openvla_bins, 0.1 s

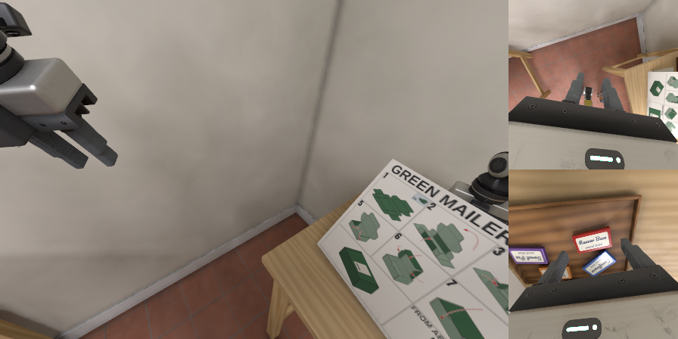R 563 157 546, 0 78 63, 66 47 -58, 96. L -226 -17 269, 5 53 85, 100 -8 -1, 34. Base. Camera 523, 0 -78 -62

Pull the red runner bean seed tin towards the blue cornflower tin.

127 134 133 128 128 128 224 128 128 128 128 128 128 78 128 128 128
